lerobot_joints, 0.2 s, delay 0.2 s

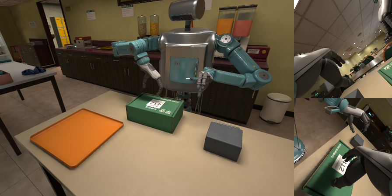R joints 97 34 -81 91 97 -73 -23, 523 -104 157, -3 -19 -98, 19 96 -20, 78, tips 15 3 125, 22 97 125, 4 96 125. L joints 49 45 -66 133 -37 -73 81, 542 141 186, 84 -6 -54, -54 2 -84, 54, tips 15 -13 125, 21 -82 125, 4 -82 126. Torso joints 246. Base. Camera 1181 153 458, -82 -35 -45, -38 92 -3
{"right_j1.pos": 97.4, "right_j2.pos": 34.1, "right_j3.pos": -81.1, "right_j4.pos": 91.2, "right_j5.pos": 97.4, "right_j6.pos": -73.5, "right_j7.pos": -23.0, "right_grip.pos": 81, "right_thumb_x.pos": 15.1, "right_thumb_y.pos": 3.4, "right_thumb_z.pos": 124.7, "right_index_x.pos": 21.9, "right_index_y.pos": 96.7, "right_index_z.pos": 124.7, "right_middle_x.pos": 3.6, "right_middle_y.pos": 96.4, "right_middle_z.pos": 125.2, "left_j1.pos": 48.7, "left_j2.pos": 44.8, "left_j3.pos": -66.3, "left_j4.pos": 132.8, "left_j5.pos": -37.2, "left_j6.pos": -72.6, "left_j7.pos": 80.8, "left_grip.pos": 56, "left_thumb_x.pos": 14.9, "left_thumb_y.pos": -12.9, "left_thumb_z.pos": 124.5, "left_index_x.pos": 20.7, "left_index_y.pos": -81.6, "left_index_z.pos": 125.5, "left_middle_x.pos": 3.6, "left_middle_y.pos": -81.6, "left_middle_z.pos": 125.8, "t1.pos": 245.8, "forward.pos": 0.0, "left.pos": 0.0, "turn_left.pos": 0.0}

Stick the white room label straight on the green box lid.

{"right_j1.pos": 99.9, "right_j2.pos": 48.1, "right_j3.pos": -78.2, "right_j4.pos": 97.4, "right_j5.pos": 103.8, "right_j6.pos": -79.1, "right_j7.pos": -29.6, "right_grip.pos": 89, "right_thumb_x.pos": 15.1, "right_thumb_y.pos": -3.4, "right_thumb_z.pos": 124.8, "right_index_x.pos": 21.4, "right_index_y.pos": 97.2, "right_index_z.pos": 125.6, "right_middle_x.pos": 3.7, "right_middle_y.pos": 97.7, "right_middle_z.pos": 124.8, "left_j1.pos": 48.7, "left_j2.pos": 44.8, "left_j3.pos": -66.3, "left_j4.pos": 132.8, "left_j5.pos": -37.2, "left_j6.pos": -72.6, "left_j7.pos": 80.8, "left_grip.pos": 88, "left_thumb_x.pos": 14.9, "left_thumb_y.pos": 2.7, "left_thumb_z.pos": 124.5, "left_index_x.pos": 20.7, "left_index_y.pos": -96.1, "left_index_z.pos": 125.5, "left_middle_x.pos": 4.6, "left_middle_y.pos": -96.6, "left_middle_z.pos": 125.8, "t1.pos": 245.9, "forward.pos": 0.1, "left.pos": -0.2, "turn_left.pos": 0.0}
